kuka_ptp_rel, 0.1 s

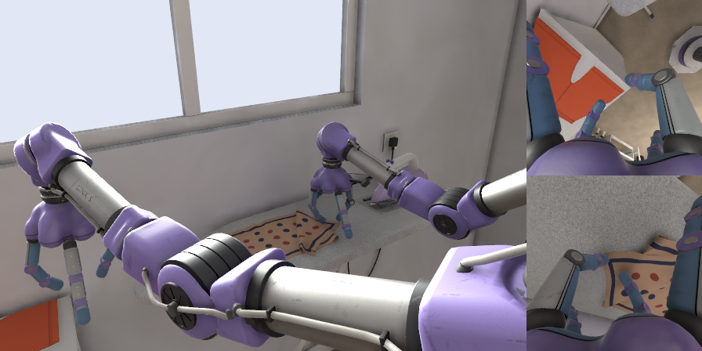R joints 38 20 72 75 -146 -1, 660 -436 909, -1 0 -100, 61 80 0, 34, tips 0 -27 179, 143 0 160, 0 27 179, -145 0 158. L joints 68 3 42 51 -134 117, 800 300 1043, 7 0 -100, -35 -94 -3, 60, tips 0 40 179, 145 0 158, 0 -39 179, -145 0 158. Camera 91 510 1491, 63 -69 -36, -75 -66 -4

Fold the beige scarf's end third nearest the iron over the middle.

R: PTP_REL {A1 -0.05, A2 -0.01, A3 -0.03, A4 -0.14, A5 0.17, A6 -0.13}
L: PTP_REL {A1 0.02, A2 0.01, A3 -0.05, A4 -0.02, A5 0.05, A6 -0.04}
L: GRIP(60.3)
